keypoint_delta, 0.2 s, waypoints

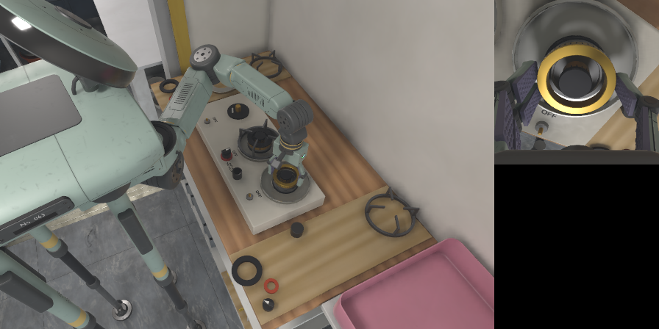R 114 851 622, 0 100 0, 81 0 -59, 82. Base. Camera 1763, -1 79 61, 100 1 0

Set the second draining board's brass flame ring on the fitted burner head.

R500503500508500496492501505 B499500500
